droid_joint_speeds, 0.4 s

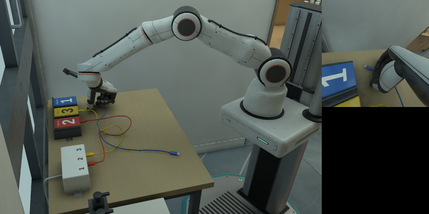R joints 41 60 66 -63 76 115, 495 -576 -3, 12 -17 -98, -88 -47 -3, 3, tips 24 49 154, 25 85 156, 9 62 106, -14 57 93, -30 55 85. Torso joints 526. Base. Camera 1055 572 773, -55 -66 -52, -78 62 4

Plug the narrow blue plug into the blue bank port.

[0.00, 0.00, 0.00, 0.00, 0.00, 0.00, 1.00, 0.002, 0.019, -0.009, 0.003, -0.018, -0.011, 0.000, -0.002, -0.015, 0.000, -0.001, -0.008, 0.001, 0.002, -0.012, 0.000, 0.000, 0.000, 0.000]
